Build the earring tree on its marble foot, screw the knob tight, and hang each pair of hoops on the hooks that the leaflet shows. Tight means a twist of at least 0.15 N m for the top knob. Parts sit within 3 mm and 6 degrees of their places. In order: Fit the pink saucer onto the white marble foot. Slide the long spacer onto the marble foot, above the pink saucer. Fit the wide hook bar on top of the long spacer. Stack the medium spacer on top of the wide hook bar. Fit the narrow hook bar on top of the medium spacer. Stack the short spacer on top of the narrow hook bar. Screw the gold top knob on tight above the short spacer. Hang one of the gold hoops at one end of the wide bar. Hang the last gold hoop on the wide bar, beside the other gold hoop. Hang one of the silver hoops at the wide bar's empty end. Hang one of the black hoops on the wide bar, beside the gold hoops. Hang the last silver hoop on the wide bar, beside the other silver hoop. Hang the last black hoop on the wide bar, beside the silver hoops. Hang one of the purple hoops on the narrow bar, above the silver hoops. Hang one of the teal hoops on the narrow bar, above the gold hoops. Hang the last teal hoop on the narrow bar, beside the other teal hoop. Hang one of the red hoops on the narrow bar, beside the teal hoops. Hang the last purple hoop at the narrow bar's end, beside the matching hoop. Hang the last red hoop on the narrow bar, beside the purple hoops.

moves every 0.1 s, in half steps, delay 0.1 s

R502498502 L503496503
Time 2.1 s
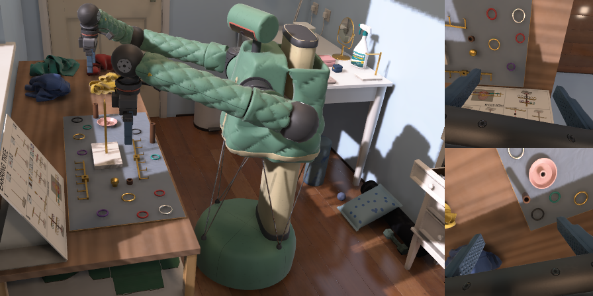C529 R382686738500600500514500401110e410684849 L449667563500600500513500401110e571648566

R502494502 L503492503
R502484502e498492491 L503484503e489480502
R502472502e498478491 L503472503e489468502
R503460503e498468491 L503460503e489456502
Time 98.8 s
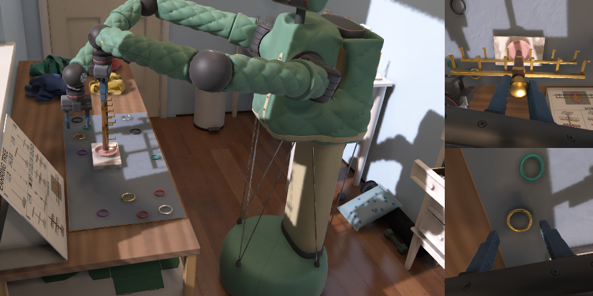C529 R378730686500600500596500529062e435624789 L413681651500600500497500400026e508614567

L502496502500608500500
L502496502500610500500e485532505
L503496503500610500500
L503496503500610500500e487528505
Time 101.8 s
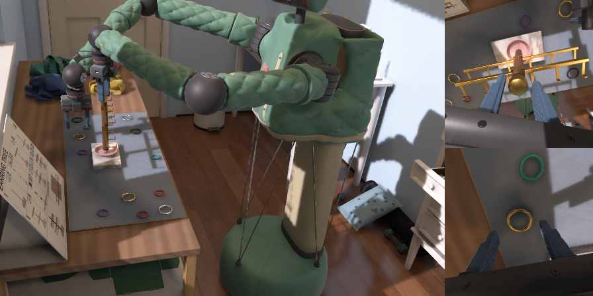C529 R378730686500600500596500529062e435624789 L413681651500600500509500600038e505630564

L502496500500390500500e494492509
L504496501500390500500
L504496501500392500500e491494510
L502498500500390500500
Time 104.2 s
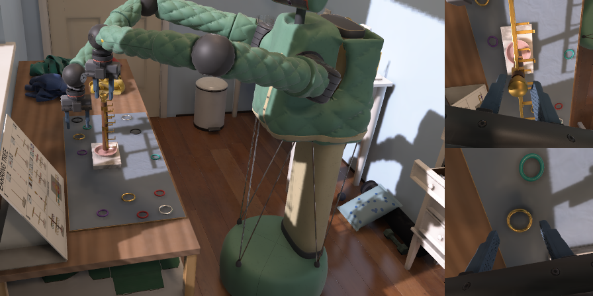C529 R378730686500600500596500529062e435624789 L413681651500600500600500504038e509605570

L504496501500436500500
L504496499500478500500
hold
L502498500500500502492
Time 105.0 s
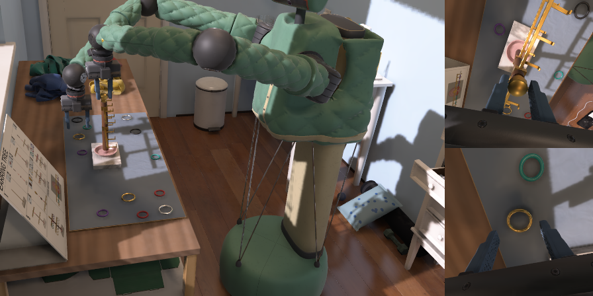C529 R378730686500600500596500529062e435624789 L413681651500600500591500542027e509601572

L504496501500500500492
hold
L504496501500500500492
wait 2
L504496501500546500500e485522503
L504496501500590500500
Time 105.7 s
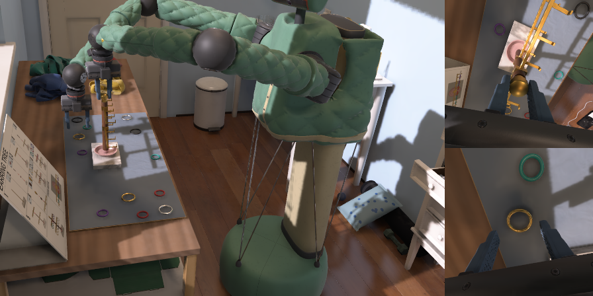C529 R378730686500600500596500529062e435624789 L413681651500600500592500539026e509601572

L504496501500610500500e482542496
L502496500500608500500
L502496500500608500500e484540498
L504496501500608500500
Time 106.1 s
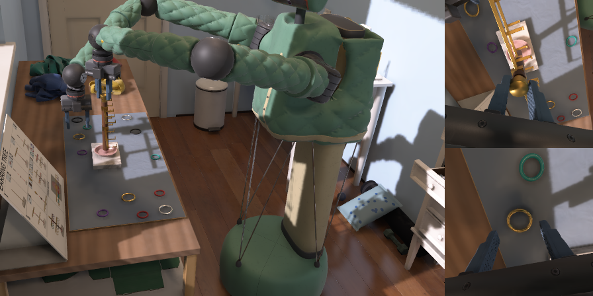C529 R378730686500600500596500529062e435624789 L413681651500600500592500461026e509607570

L504496501500608500500e486536499
L504496501500610500500
L503496503500608500500e483536502
L502496502500608500500
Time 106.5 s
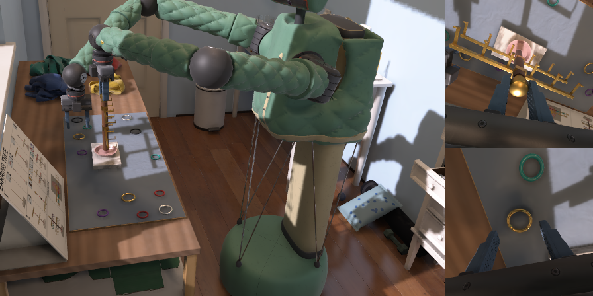C529 R378730686500600500596500529062e435624789 L413681651499600500537500407026e508612568

L502496502500610498500e485530505
L504496501500608498500
L503496503500608500500e485530505
L503496503500610500500
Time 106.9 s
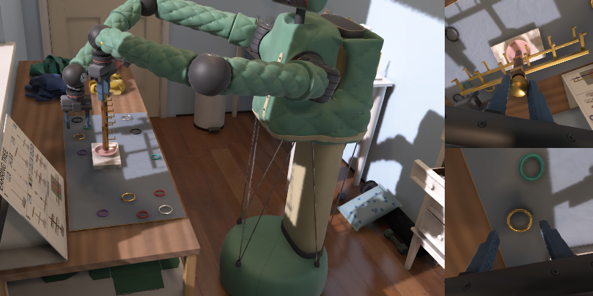C529 R378730686500600500596500529062e435624789 L413681651500600500468500405026e507617566

L503496503500610500500e485532505
L503496503500610500500
L503496503500608500500e487528505
L503496503500608500500
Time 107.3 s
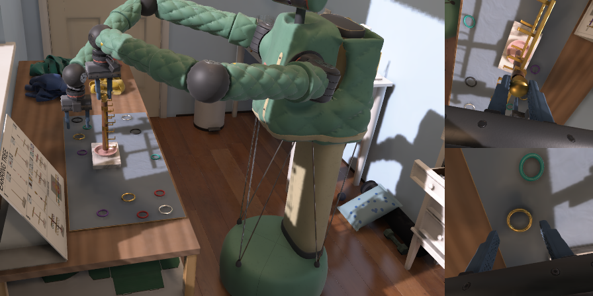C529 R378730686500600500596500529062e435624789 L413681651499600500405499467026e507621565

L503496503500610500500e486526507
L503496503500610498500
L503498503500610498500e486524509
L503498503500610500500
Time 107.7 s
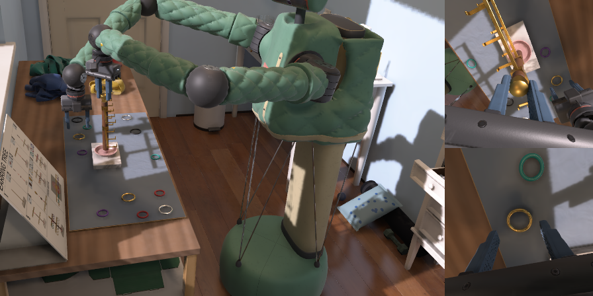C529 R378730686500600500596500529062e435624789 L413681651500600500411500546026e506625565

L503496503500608500500e488526506
L502496502500608500500
L502496502500610500500e488522508
L503496503500610500500
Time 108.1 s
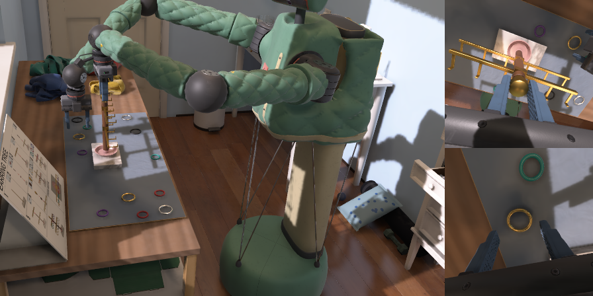C529 R378730686500600500596500529062e435624789 L413681651500600500471500596026e506628565

L503496503500608500500e490520506
L503496503500600500512
L503496503500564500500
hold
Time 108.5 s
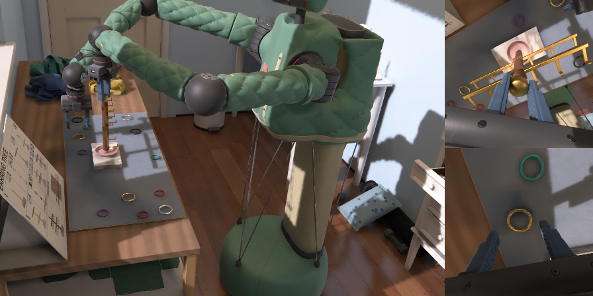C529 R378730686500600500596500529062e435624789 L413681651499600500544500590026e505631564

hold
hold
L502498498500500500500
hold
L502498500
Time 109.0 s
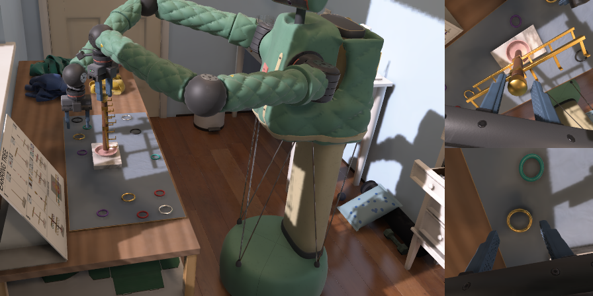C529 R378730686500600500596500529062e435624789 L413681651499600500548500588038e505632564

hold
L502496500500492500500
L502496500500456500500e492500508
L502496500500416500500
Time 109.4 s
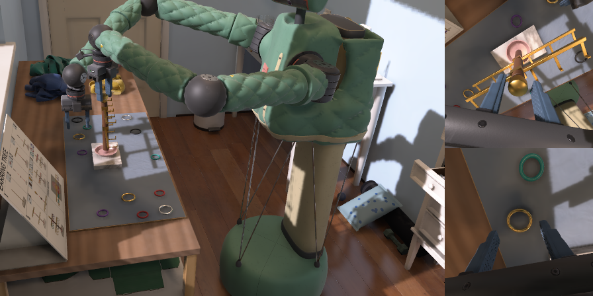C529 R378730686500600500596500529062e435624789 L413681651499600500543500590038e505632564

L502496500500394500500e491494510
L502498500500390500500
L502496500500392500500e491494510
L504496501500392500500
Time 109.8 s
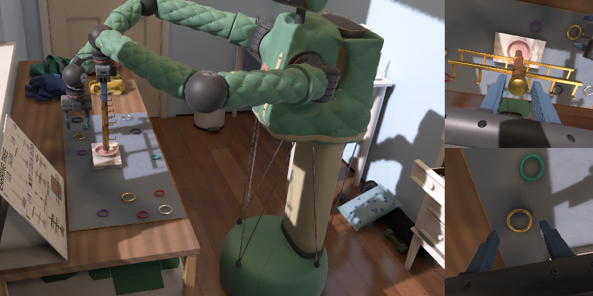C529 R378730686500600500596500529062e435624789 L413681651500600500469500595038e505629565

L504496501500390500500e494492509
L502498500500392500500
L502496500500394500500e491494510
L502496500500392500500
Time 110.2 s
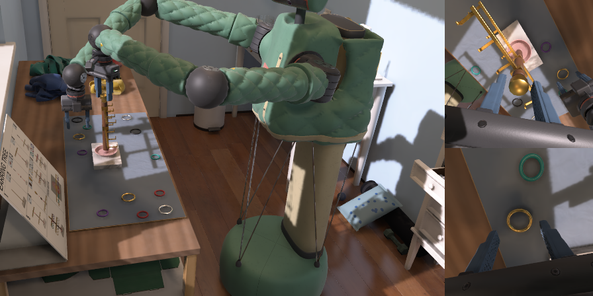C529 R378730686500600500596500529062e435624789 L413681651500600500410500543038e506626565

L502496500500390500500e494492509
L502498500500392500500
L502496500500392500500e493490511
L504498501500390500500
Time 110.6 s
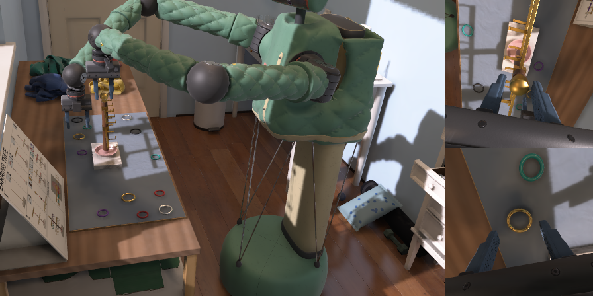C529 R378730686500600500596500529062e435624789 L413681651500600500406500465038e506622566

L502496500500390502500e494494509
L502496500500394500500e493490511
L502496500502394500500
L504496501502392500500e493490511
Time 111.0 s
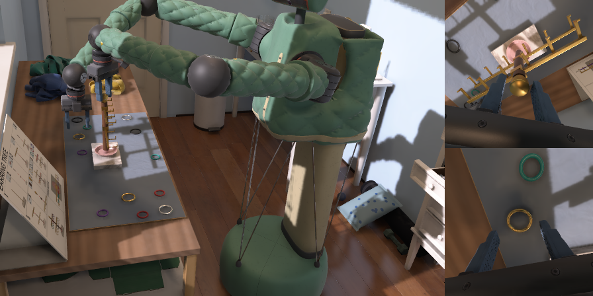C529 R378730686500600500596500529062e435624789 L413681651500600500460500408038e507618566

L504498501500390500500
L502496500500392500500e491488514
L502498500500392500500
L502496500500394500500e491490514
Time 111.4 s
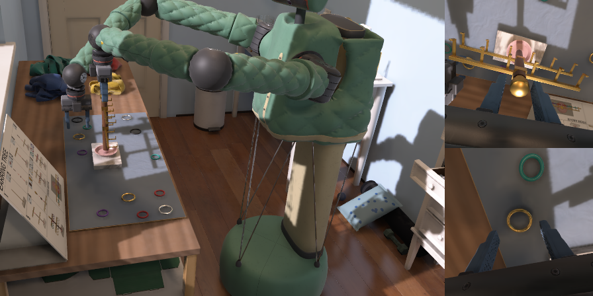C529 R378730686500600500596500529062e435624789 L413681651500600500539500408038e508613567

L502496500500392500500e492484517
L502496500502392500500
L504496501500392500500e493486515
L504496501500392500500
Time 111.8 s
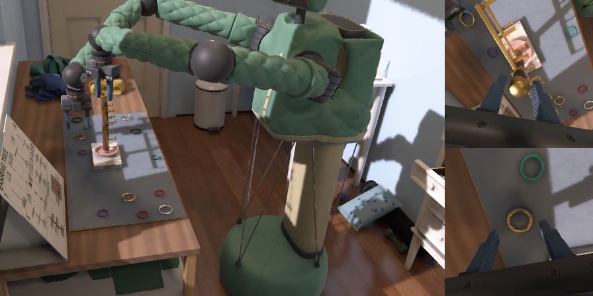C529 R378730686500600500596500529062e435624789 L413681651500600500594500465038e508608569

L502496500500392500500e492482519
L502498498500400500500
L502496500500434502500
hold
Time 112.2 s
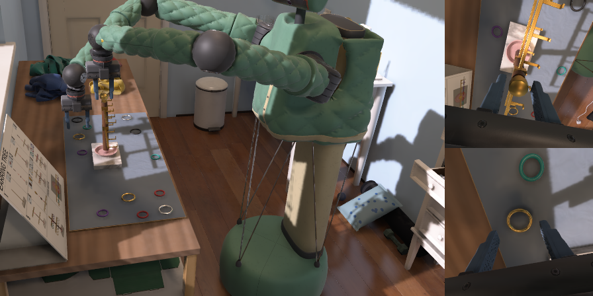C529 R378730686500600500596500529062e435624789 L413681651500600500593500537038e509602571

L502496500500496500500
L502498500500500500492
hold
L504498499500500500492
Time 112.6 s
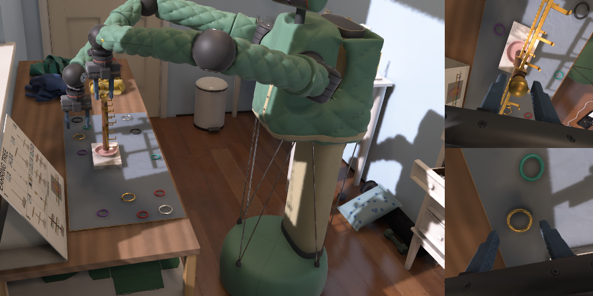C529 R378730686500600500596500529062e435624789 L413681651500600500591500541034e509602571

L504496499500500500492
hold
L502496500500500500492
L502496500500500500492
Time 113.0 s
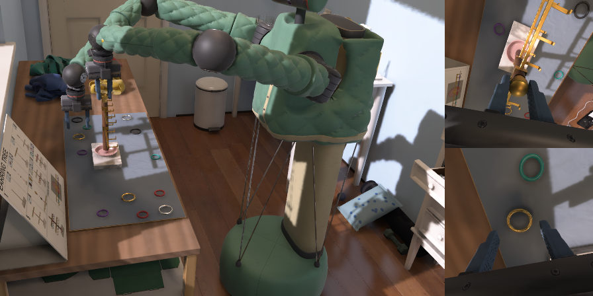C529 R378730686500600500596500529062e435624789 L413681651500600500591500541027e509602571

hold
L504496501500500500492
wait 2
L504496501500544500500e487520503
L504496501500586500500
L502496500500602500500e484540496
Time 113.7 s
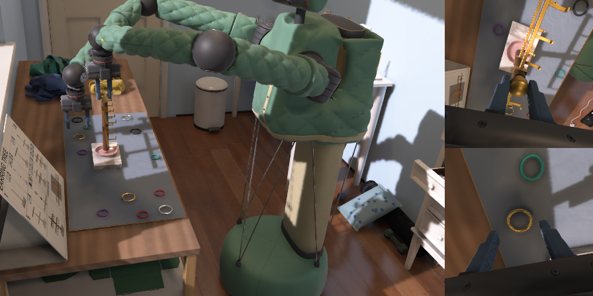C529 R378730686500600500596500529062e435624789 L413681651500600500596500530026e509602571

L502498500500604500500
L502498500500604500500e484538498
L502498500500604500500
L502498502500604500500e486536499
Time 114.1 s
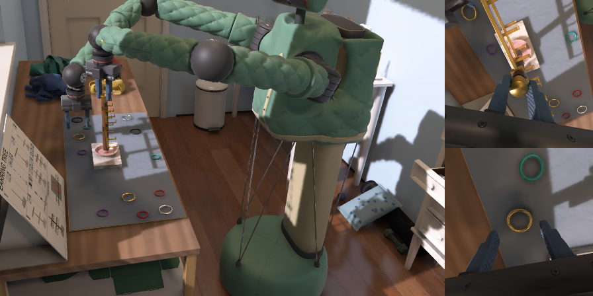C529 R378730686500600500596500529062e435624789 L413681651500600500589500455026e508608569

L502498502500606500500
L502498502500606500500e485534501
L502498502500606500500
L502498502500604500500e485532503
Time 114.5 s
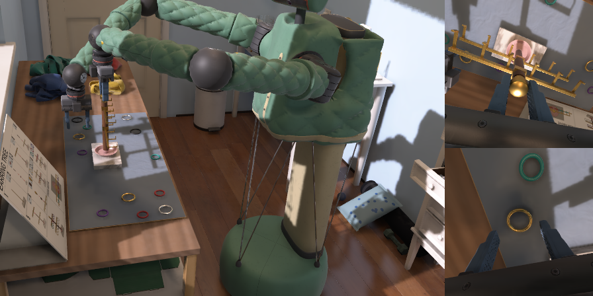C529 R378730686500600500596500529062e435624789 L413681651499600500533500405026e508614567

L502498502500604500500
L502498502500604500500e484528507
L502500502500606500500
L502500502500604500500
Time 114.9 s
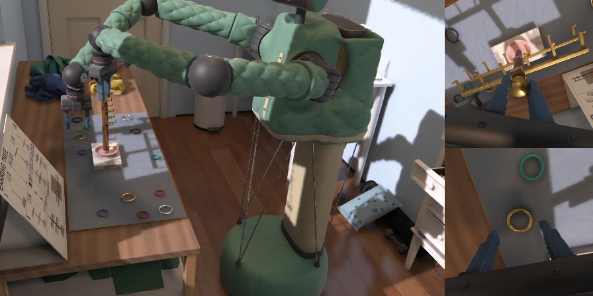C529 R378730686500600500596500529062e435624789 L413681651500600500457500410026e507618566

L501500504500604500500e487530505
L501500504500604500500
L501500504500604500500e486524507
L503500503500606500500
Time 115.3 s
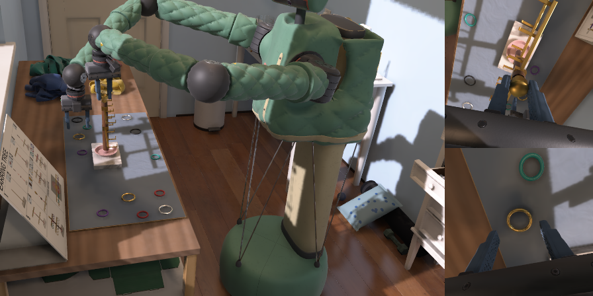C529 R378730686500600500596500529062e435624789 L413681651500600500406500465026e506622566

L503500503500600500500
L503500503500562500500e491522504
hold
hold
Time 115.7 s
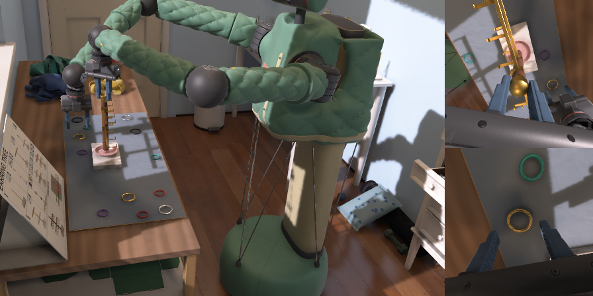C529 R378730686500600500596500529062e435624789 L412681651500600500404500527026e506625565

hold
L503500503500548500500
L503500503500586500500e488524506
L504500501500566500500
